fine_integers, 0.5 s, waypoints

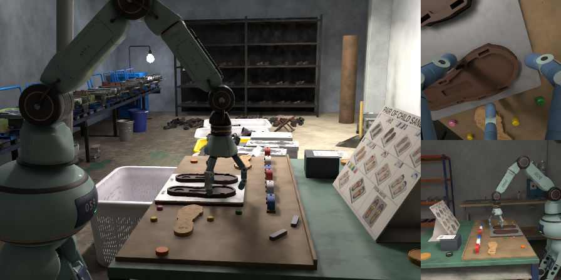R 471 46 914, -1 -1 -100, 57 -82 0, 100, tips 0 -58 146, 50 29 147, -51 29 147. Base. Camera 593 -1130 1299, -12 97 -21, 99 12 -1
47133,4578,91445,29975,9361,-246,9978,0,-5792,14644,4994,2873,14680,-5051,2878,14673,0,0,0

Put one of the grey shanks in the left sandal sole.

50979,1714,94371,29972,9361,-232,7130,0,-4294,14592,3486,1995,14583,-3515,2052,14576,6,-9,-1
